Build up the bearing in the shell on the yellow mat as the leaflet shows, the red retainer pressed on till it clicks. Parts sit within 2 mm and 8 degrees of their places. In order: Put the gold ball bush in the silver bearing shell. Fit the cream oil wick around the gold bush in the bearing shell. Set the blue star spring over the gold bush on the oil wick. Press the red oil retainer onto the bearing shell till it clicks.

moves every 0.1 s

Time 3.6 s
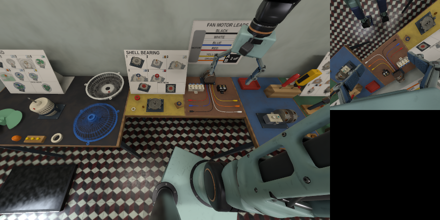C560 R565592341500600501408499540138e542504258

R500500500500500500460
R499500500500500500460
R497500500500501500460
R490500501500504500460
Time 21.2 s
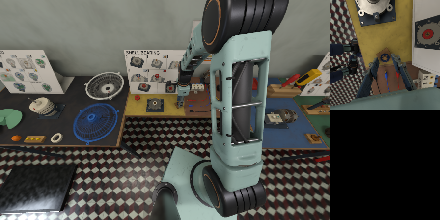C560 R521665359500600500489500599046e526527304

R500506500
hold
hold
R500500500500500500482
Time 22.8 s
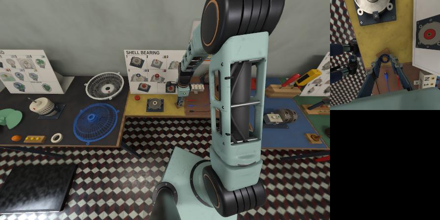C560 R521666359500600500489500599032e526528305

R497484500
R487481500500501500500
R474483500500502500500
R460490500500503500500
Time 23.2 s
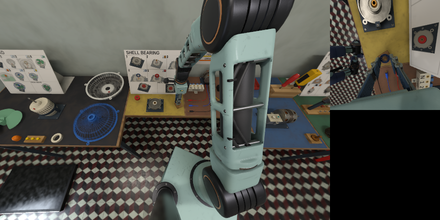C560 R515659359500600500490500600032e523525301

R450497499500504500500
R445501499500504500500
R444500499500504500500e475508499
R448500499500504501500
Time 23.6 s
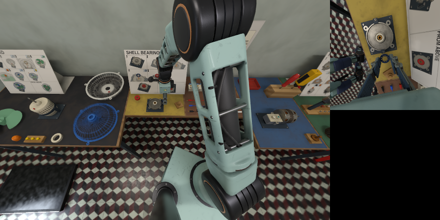C560 R492658358501600500496500600032e512527299

R455501499500503501500
R469502499500502501500
R483502500
R494501500
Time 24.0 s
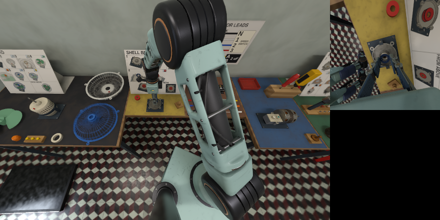C560 R478659358500600500500500600032e505530299

R498501500
hold
hold
hold
R501501500
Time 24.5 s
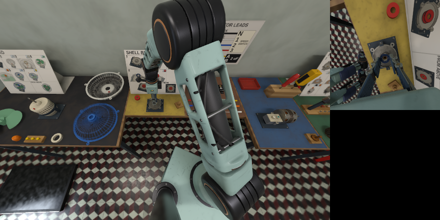C560 R477659358499600500500500600032e505530299

R501504500
R500506500
R500506500
R500504500
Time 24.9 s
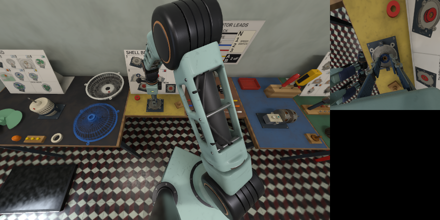C560 R477661358499600500500500600032e505531300

R500504500
R500503500500500499510
R500501500500500499508
hold
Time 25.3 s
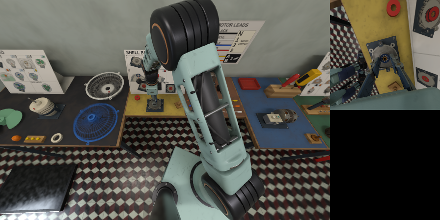C560 R477662358500600500500500600040e504532300

hold
hold
hold
R500496500500500500512
R499493501500498500500
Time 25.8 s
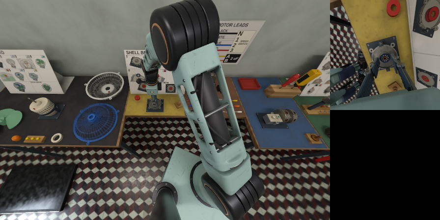C560 R477662358500600500500500600043e504532300

R494494503500493500500
R487497506500489500500
R477499511500485500500
R468500515500483500500
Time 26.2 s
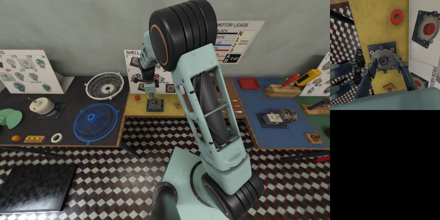C560 R472660361500600500484500599052e503534301

R463500518500482500500
R462500518500483500500
R461500518500483501500
R462501518500482501500
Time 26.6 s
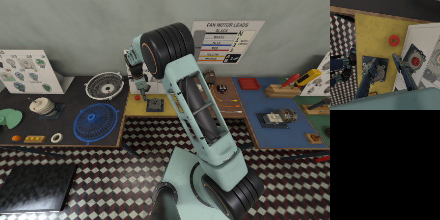C560 R455660368501600499459501591052e497544307

R467504516501483501500
R473507513501484501500
R483507508501487500500
R492506505500492500500
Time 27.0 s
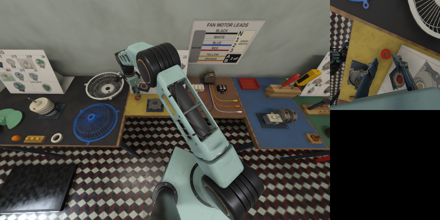C560 R443662373501600500438501579052e492555310

R497503502500496501500
hold
hold
hold
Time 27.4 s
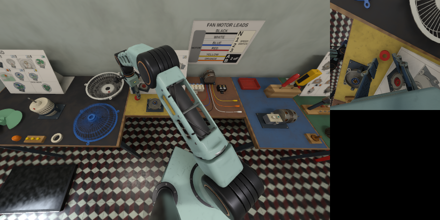C560 R442663374500600500435500576052e492556311

hold
R500506500
R500511499
R499514499
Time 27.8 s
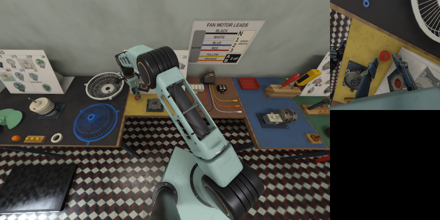C560 R443665374500600500435500576053e491557312

R499512499
R500510500
R500507500
R500504500
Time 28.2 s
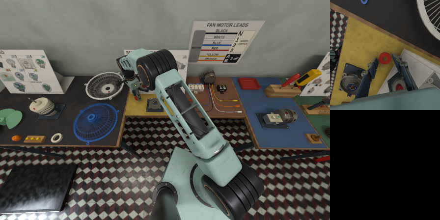C560 R442670374500600500435500576053e491560312

hold
hold
R500500500500500500476
hold
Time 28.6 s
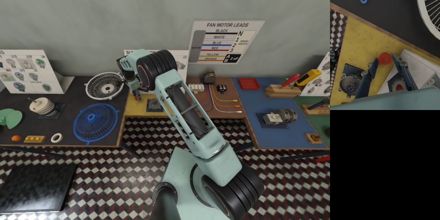C560 R442670374500600500435500576049e491560312

hold
hold
hold
hold
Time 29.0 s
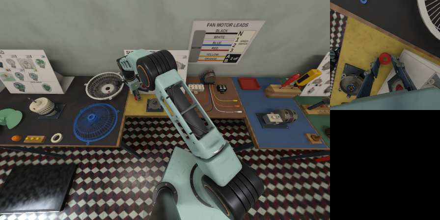C560 R442670374500600500435500576039e491560312

hold
hold
R503494499
R507487497
R517476493
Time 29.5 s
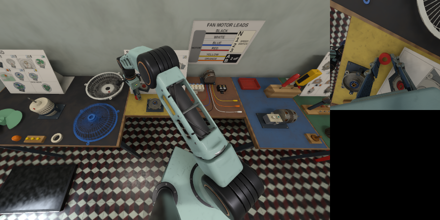C560 R444667373500600500435500576039e492557311

R527471487
R535476483
R540487481
R542495480
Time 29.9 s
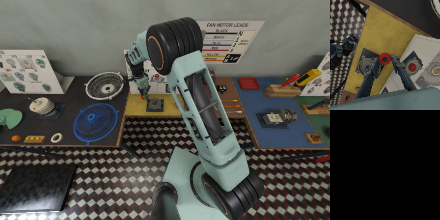C560 R461658365499600501435499576039e501540306

R541498480
R537500482
R531502486
R520502491
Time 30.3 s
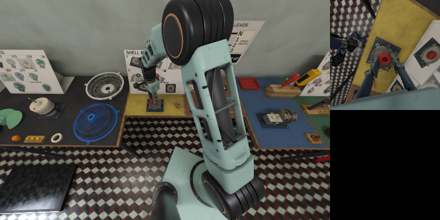C560 R476658359499600500436499576039e509531302

R510501495
R503501498
hold
hold
hold
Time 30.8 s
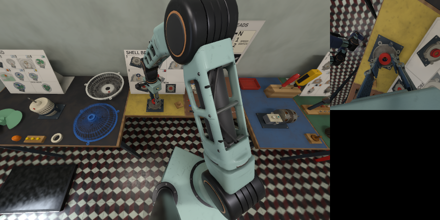C560 R477658358500600500436500576039e510530301

hold
R500504500
R500507500
R500507501
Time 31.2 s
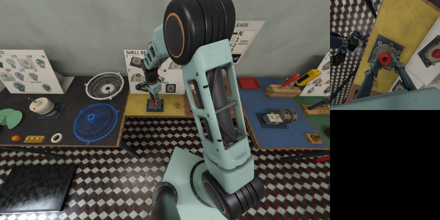C560 R477660358500600500436500576039e510531302

R500505501
R500504500
R500505500
R500506500
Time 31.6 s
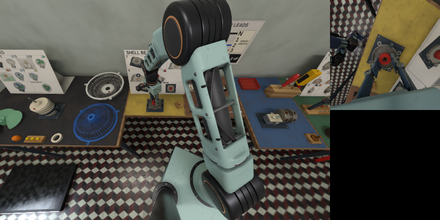C560 R477662358500600500436500576039e509532303

R500506500
R500506500
R500506500
R500508500
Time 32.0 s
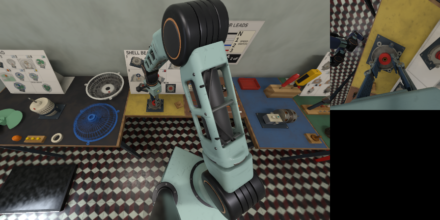C560 R477664358500600500436500576039e509533304

R500509500
hold
R500508500
R500505500
R500502500
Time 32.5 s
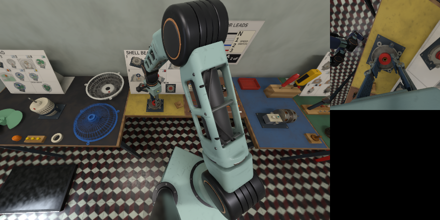C560 R477664358500600500436500576039e509533304

R500500500
R500498500
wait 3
R500500500
hold
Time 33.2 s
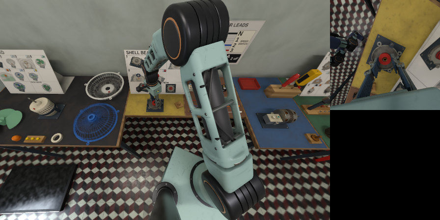C560 R477664358500600500436500577039e509533304

hold
hold
R500500500500500500510
R500500500500500500509
hold
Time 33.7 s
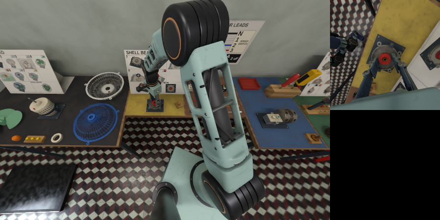C560 R477664358500600500436500577049e509533304

hold
R500497500500500500507
R500491500
R500484498
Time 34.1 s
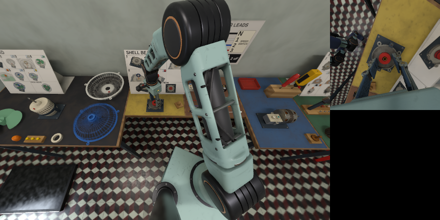C560 R477662358500600500436500577055e509532303

R500476494
R500470490
R500469484
R499473480
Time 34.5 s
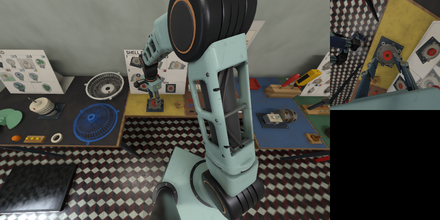C560 R477650354500600500436500576056e512524295

R499481482
R500490487
R500496494
hold
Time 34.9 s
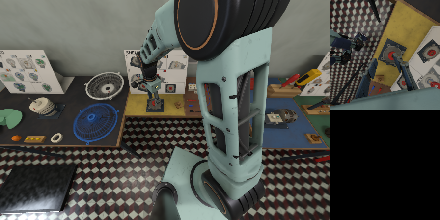C560 R477644348500600500436500577056e514520290

hold
hold
hold
hold
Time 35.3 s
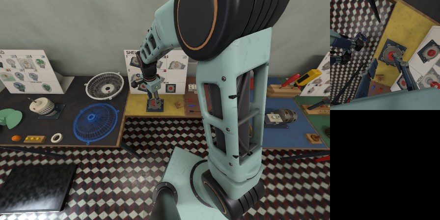C560 R477644348500600500436500577056e514520290

hold
hold
hold
hold
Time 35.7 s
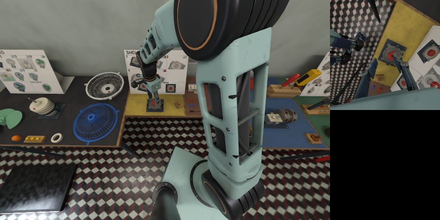C560 R477644348500600500436500577056e514520290

done
